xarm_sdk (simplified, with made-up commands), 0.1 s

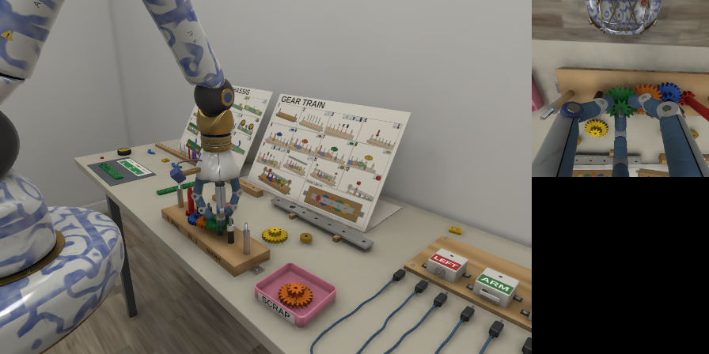R 424 -14 72, 0 0 -100, 48 88 0, 23, tips 0 -19 146, 18 11 146, -16 10 146. Base. Camera 65 -557 415, 62 69 -37, 74 -67 1
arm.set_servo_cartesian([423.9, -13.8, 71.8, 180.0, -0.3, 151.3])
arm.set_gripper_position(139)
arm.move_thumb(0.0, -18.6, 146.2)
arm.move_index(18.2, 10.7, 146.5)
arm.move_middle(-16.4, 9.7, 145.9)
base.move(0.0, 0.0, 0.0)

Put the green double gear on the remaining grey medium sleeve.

arm.set_servo_cartesian([423.9, -13.8, 67.6, 180.0, -0.3, 151.3])
arm.set_gripper_position(48)
arm.move_thumb(1.0, -11.4, 143.2)
arm.move_index(5.7, 2.5, 139.9)
arm.move_middle(-7.0, 6.3, 141.9)
